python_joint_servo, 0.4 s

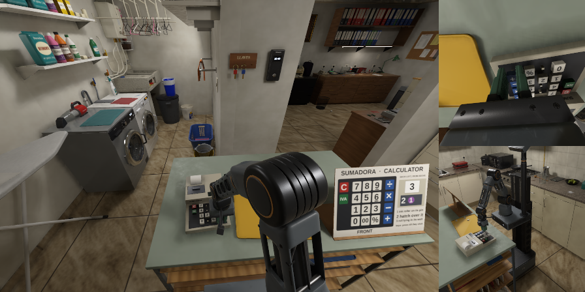R joints -20 18 127 0 35 16, 395 120 64, 0 0 -100, -6 100 0, 18. Torso joints 497. Base. Camera 28 159 702, 82 -7 -57, -9 -100 0
arm.servo_j([-0.343, 0.320, 2.211, 0.001, 0.611, 0.283])
arm.gripper.move(0.018)
torso.move(0.497)
base.move(0.000, 0.000, 0.000)

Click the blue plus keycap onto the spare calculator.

arm.servo_j([-0.345, 0.361, 2.220, -0.002, 0.557, 0.291])
arm.gripper.move(0.000)
